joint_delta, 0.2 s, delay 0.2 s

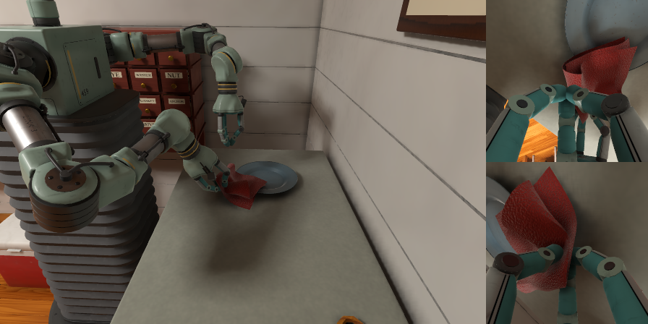R joints 56 44 -73 123 -159 86 50, 489 -121 55, 42 30 -86, -90 6 -42, 0, tips 0 -13 147, 5 2 147, -5 4 147. L joints 96 20 -102 95 -107 81 51, 507 12 137, 3 -20 -98, 100 1 3, 0, tips 0 7 147, 6 -4 148, -7 -4 148. Torso joints 414. Camera 584 -812 500, -3 88 -47, 100 4 1

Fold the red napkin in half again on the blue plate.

R471569509562522490500537t500528482i467481469m534479468 L501498505570484504573500t500496498i493504496m507504496
